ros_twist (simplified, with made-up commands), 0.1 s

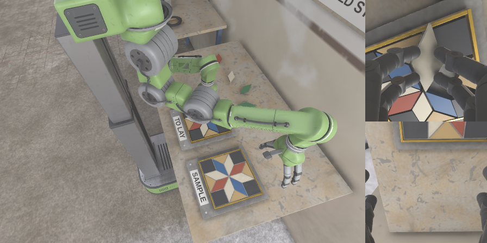R 401 -517 191, 0 0 -100, 0 100 0, 126, tips 18 -74 147, 18 74 147, -18 74 147, -18 -74 147. L 300 -93 68, 0 1 -100, 92 -39 0, 14, tips 18 16 145, 18 -15 146, -18 -15 145, -18 18 146. Base. Camera 49 -678 867, 11 54 -83, 96 -29 -6

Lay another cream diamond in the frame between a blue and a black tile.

right_twist: {linear: {x: -0.001, y: -0.003, z: -0.001}, angular: {x: 0.00, y: 0.00, z: 0.00}}
right_gripper: {position: 0.126}
right_thumb: {thumb_x: 0.000, thumb_y: 0.000, thumb_z: 0.000}
right_index: {index_x: 0.000, index_y: 0.000, index_z: 0.000}
right_middle: {middle_x: 0.000, middle_y: 0.000, middle_z: 0.000}
right_ring: {ring_x: 0.000, ring_y: 0.000, ring_z: 0.000}
left_twist: {linear: {x: -0.029, y: -0.037, z: -0.035}, angular: {x: 0.00, y: 0.00, z: -0.04}}
left_gripper: {position: 0.000}
left_thumb: {thumb_x: 0.000, thumb_y: 0.000, thumb_z: 0.000}
left_index: {index_x: 0.000, index_y: 0.000, index_z: 0.000}
left_middle: {middle_x: 0.000, middle_y: 0.000, middle_z: 0.000}
left_ring: {ring_x: 0.000, ring_y: 0.000, ring_z: 0.000}
cmd_vel: {linear: {x: 0.000, y: 0.000}, angular: {z: 0.00}}
